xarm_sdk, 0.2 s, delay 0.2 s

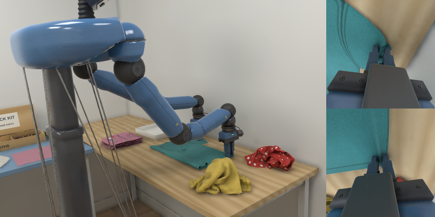R 611 -189 815, 1 0 -100, 100 0 1, 14. L 694 122 815, 1 1 -100, 100 1 1, 14. Base. Camera -458 -1184 1368, 56 81 -20, 81 -58 -7
right.set_servo_cartesian([611.0, -189.4, 814.5, 179.6, 0.0, 90.1])
right.set_gripper_position(125)
left.set_servo_cartesian([694.3, 121.6, 814.6, 179.4, -0.3, 90.4])
left.set_gripper_position(129)
base.move(0.0, 0.0, 0.0)

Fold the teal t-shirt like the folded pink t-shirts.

right.set_servo_cartesian([604.8, -189.2, 810.1, 179.5, 0.0, 90.1])
right.set_gripper_position(64)
left.set_servo_cartesian([687.6, 121.9, 810.2, 179.6, -0.3, 90.4])
left.set_gripper_position(60)
base.move(-0.1, 0.0, 0.0)
